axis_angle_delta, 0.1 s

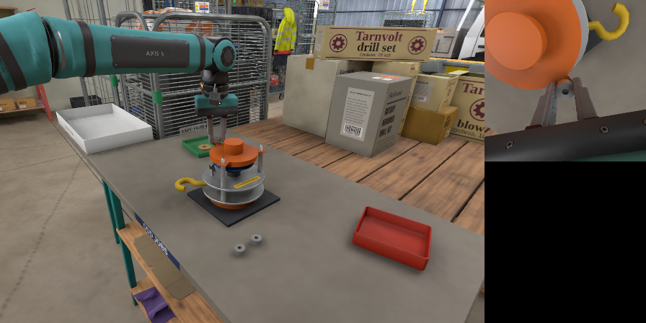R 713 81 165, 0 0 -100, -90 44 0, 23. Base. Camera 260 -521 454, 61 66 -43, 74 -67 2

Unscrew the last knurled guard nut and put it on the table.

position: 0.0 0.0 0.0; rotation: 0.00 0.00 1.00 32.0; gripper: 1.3
base: 0.0 0.0 0.0
